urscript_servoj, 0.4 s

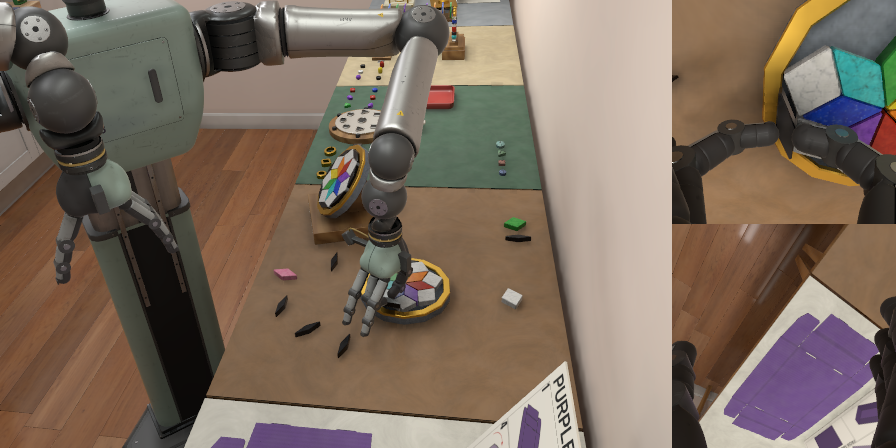R joints 135 29 -110 127 -68 33 97, 398 -104 328, 0 0 -100, 0 100 0, 126, tips 0 -75 145, 23 74 147, 0 74 147, -23 74 147. L joints 89 62 -114 114 -66 -10 65, 430 326 39, 1 -2 -100, -27 96 -2, 8, tips 0 15 129, 23 -87 140, 0 -11 131, -23 -88 140. Torso joints 814. Base. Camera 1191 -153 851, -73 37 -57, 50 86 -8
servoj([2.3592, 0.5067, -1.9240, 2.2130, -1.1953, 0.5739, 1.6942]) # right
rq_move(0) # right
set_thumb([0.000, -0.075, 0.145]) # right
set_index([0.023, 0.074, 0.147]) # right
set_middle([0.000, 0.074, 0.147]) # right
set_ring([-0.023, 0.074, 0.147]) # right
servoj([1.5544, 1.0823, -1.9904, 1.9849, -1.1503, -0.1759, 1.1397]) # left
rq_move(239) # left
set_thumb([0.000, 0.015, 0.129]) # left
set_index([0.023, -0.087, 0.140]) # left
set_middle([0.000, -0.011, 0.131]) # left
set_ring([-0.023, -0.088, 0.140]) # left
set_torso([0.814])
set_base([0.000, 0.000, 0.0000])

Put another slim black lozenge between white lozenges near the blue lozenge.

servoj([1.5392, 1.0845, -1.9938, 1.9761, -1.1343, -0.1852, 1.1255]) # left
rq_move(255) # left
set_thumb([0.000, 0.012, 0.127]) # left
set_middle([0.000, -0.007, 0.129]) # left
set_base([0.000, 0.000, -0.0003])
